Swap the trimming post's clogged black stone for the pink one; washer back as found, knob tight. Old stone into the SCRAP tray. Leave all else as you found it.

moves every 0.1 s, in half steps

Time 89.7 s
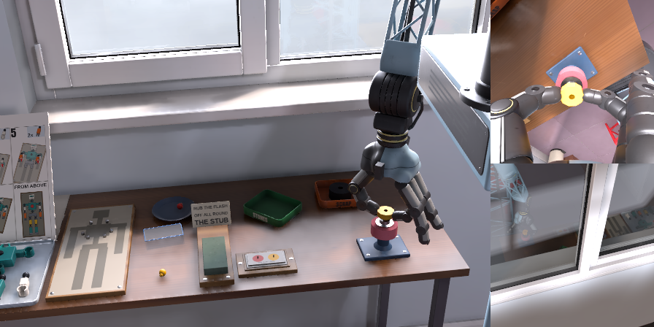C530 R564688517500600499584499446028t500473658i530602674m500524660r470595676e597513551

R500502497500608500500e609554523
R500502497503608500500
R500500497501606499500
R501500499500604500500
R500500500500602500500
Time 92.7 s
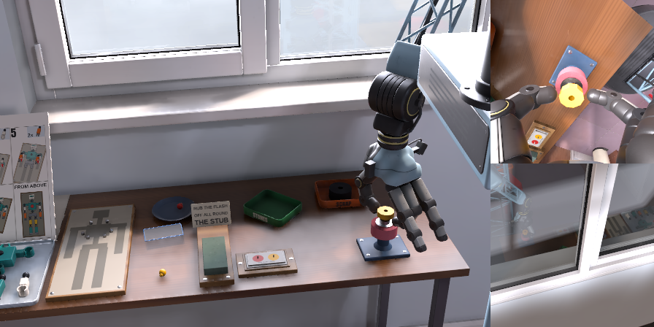C530 R564689517500600500563500422044t500465658i530624657m500532660r470625657e615523554

R499500499500392500500
R500500500500392500500
R500500500501394499500r500502498
R500500500501394499500e387460467
R500500497500392500500
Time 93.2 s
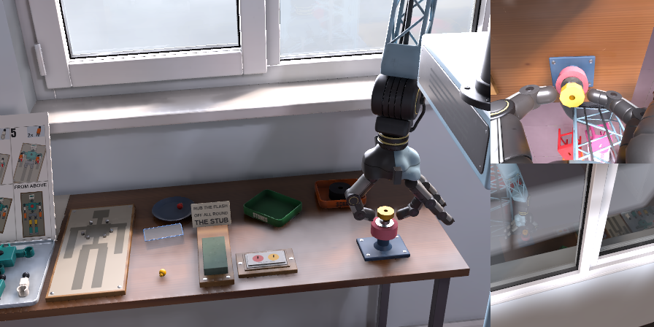C530 R564690517500600500599500512044t500465658i530624657m500532660r470623658e587511548

R499498499499392499500
R503500500501394499500
R500500500501394499500
R501500499500394500500
R500500500500394500500
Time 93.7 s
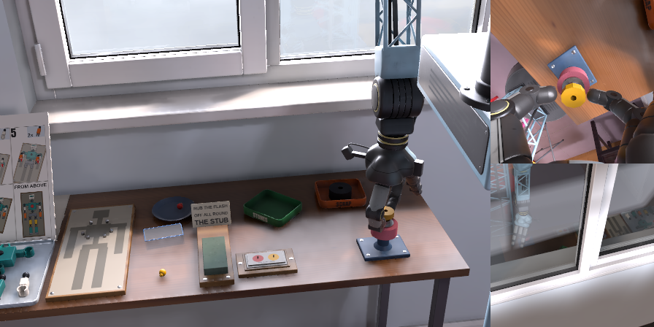C530 R564689517499600500542500591044t500465658i530624657m500532660r470623659e567507540

R500500500501394499500
R499500501501394499500
R499498501500394500500
R501498501500394500500
R501500501501394499500
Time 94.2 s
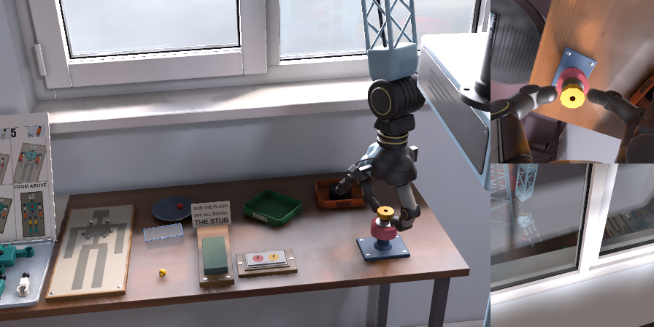C530 R564689517500600500445500584044t500465658i530624657m500532660r470623659e554506533

R500500500501394499500
R500500500500394500500
R500498500500394500500
R500498500501394501500
R499500499501394501500
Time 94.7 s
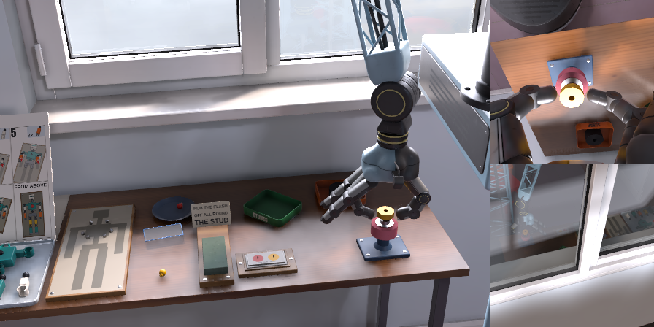C530 R564689518500600500400500498044t500465658i530624657m500532660r470623659e540507523

R500500500501394499500
R501500499501394499500
R500500500501394499500e419532425
R500500500501394499500
R500500500501394501500
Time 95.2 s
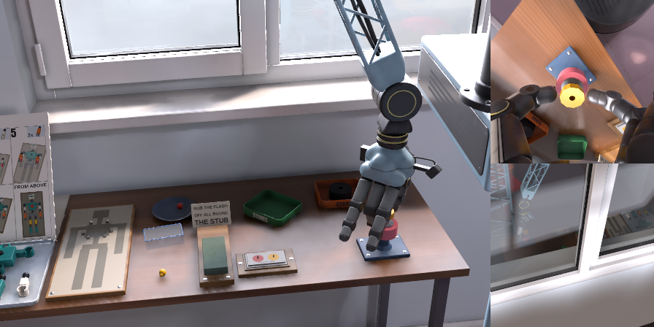C530 R564689518500600499449500414043t500465658i530624657m500532660r470623659e521513506

R501500499501394501500
R503500500503394500500
R500500500503394500500
R500500500503396500500
R501500501500398500500e451566415
